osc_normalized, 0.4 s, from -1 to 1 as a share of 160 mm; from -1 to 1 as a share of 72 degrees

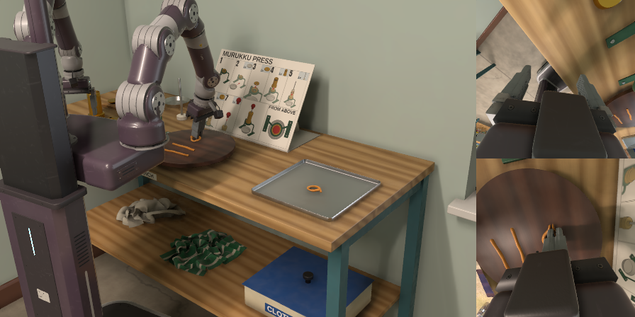R 467 -58 844, 5 31 -95, 99 -15 1, 4. L 320 339 908, 0 0 -100, 57 -82 0, 94. Base. Camera -973 -1136 1543, 77 49 -41, 52 -85 -3

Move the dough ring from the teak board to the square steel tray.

[-0.056, 0.008, 0.163, 0.000, 0.000, 0.000, 0.85, 0.000, 0.000, 0.000, 0.000, 0.000, 0.000, -1.00, 0.000, 0.000, 0.000]
